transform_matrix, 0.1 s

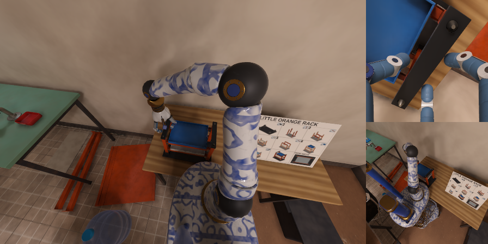R 382 278 993, 0 -9 -100, 14 99 -8, 51, tips 0 -33 146, 29 17 146, -29 17 147. Base. Camera 13 156 1554, 58 4 -81, 7 -100 0
matrix: -0.990 0.138 0.000 0.382 0.137 0.987 -0.086 0.278 -0.011 -0.085 -0.996 0.993; gripper: 0.051; thumb: 0.000 -0.033 0.146; index: 0.029 0.017 0.146; middle: -0.029 0.017 0.147
base: 0.000 0.000 0.000

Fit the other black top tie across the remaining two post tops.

matrix: -0.988 0.155 -0.002 0.381 0.154 0.984 -0.086 0.280 -0.011 -0.085 -0.996 1.017; gripper: 0.069; thumb: 0.000 -0.045 0.146; index: 0.039 0.023 0.146; middle: -0.039 0.023 0.147
